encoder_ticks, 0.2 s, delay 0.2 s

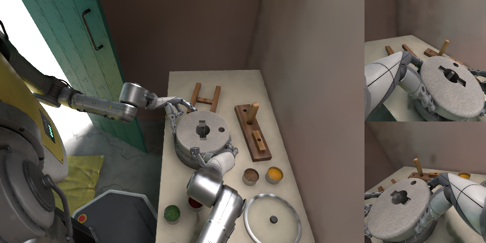R joints -3 33 -16 111 -143 41 -123, 509 -138 833, 19 72 -66, 95 -30 -6, 104, tips 8 -15 131, 26 121 132, 7 113 135, -11 44 71. L joints 6 28 -51 114 -7 -45 102, 513 20 830, 15 -74 -66, -97 -25 7, 104, tips 8 15 131, 24 -119 132, 7 -112 135, -11 -43 71. Torso joints 789. Base. Camera 209 -418 1504, 34 52 -78, 81 -58 -4
2009,2424,1860,3312,416,2510,650,104,8,-15,131,26,121,132,7,113,135,-11,44,71,2119,2361,1467,3340,1964,1531,3203,104,8,15,131,24,-119,132,7,-112,135,-11,-43,71,789,0,0,2048

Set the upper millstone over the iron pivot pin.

2022,2427,1835,3301,441,2485,633,101,13,21,138,32,78,140,8,98,137,-11,44,71,2125,2352,1456,3330,1961,1561,3194,99,13,-18,138,34,-77,139,8,-104,136,-11,-43,71,790,0,0,2048
